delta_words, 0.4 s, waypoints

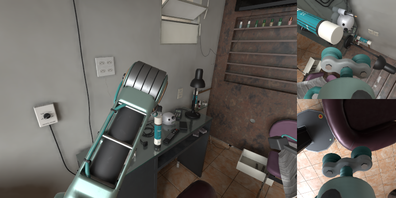R 302 325 176, -3 100 9, 81 -2 59, 40. L 44 381 767, 23 56 80, 15 -83 54, 40. Camera 710, 0 37 93, 100 0 0

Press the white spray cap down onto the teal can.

done
